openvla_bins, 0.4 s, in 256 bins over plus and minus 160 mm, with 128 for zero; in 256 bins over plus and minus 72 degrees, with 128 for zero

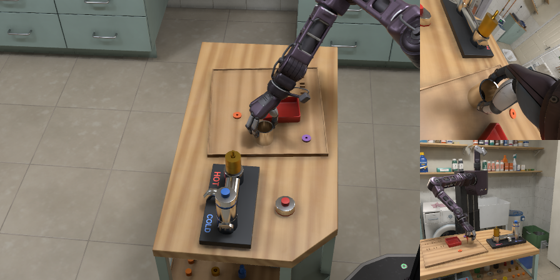R 152 -30 1792, 6 69 72, -90 35 -27, 44, tips 13 9 105, 21 66 105, 5 65 105, -9 35 47, -18 35 43. Base. Camera 1319, -6 -70 -72

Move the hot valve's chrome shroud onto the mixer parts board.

128 128 128 128 128 128 152 126 106 131 129 140 130 128 140 131 128 127 128 128 128 128 128 128 128
